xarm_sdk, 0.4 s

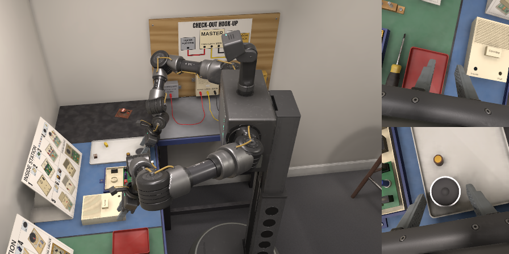R 510 -216 44, 49 5 -87, 10 -100 0, 73. L 546 283 154, 47 6 -88, 13 -99 0, 36. Base. Camera 276 1252 1382, -1 -78 -63, -100 1 0
right.set_servo_cartesian([510.3, -216.4, 43.7, -179.8, -29.5, 5.5])
right.set_gripper_position(562)
left.set_servo_cartesian([546.2, 283.1, 154.4, 179.8, -28.0, 7.4])
left.set_gripper_position(278)
base.move(0.0, 0.0, 0.0)

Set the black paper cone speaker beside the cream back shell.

right.set_servo_cartesian([518.3, -214.9, 30.1, -179.7, -29.7, 5.4])
left.set_servo_cartesian([546.2, 283.3, 154.3, 179.8, -28.0, 7.4])
